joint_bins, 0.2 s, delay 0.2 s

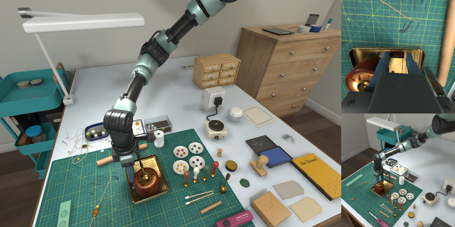R joints 32 48 -101 83 48 -77 62, 425 149 21, 0 0 -100, -3 -100 0, 34. Torso joints 675. Camera 400 504 554, -25 -74 -62, -95 31 0

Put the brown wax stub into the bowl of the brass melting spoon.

128 128 128 128 128 128 128 57 128
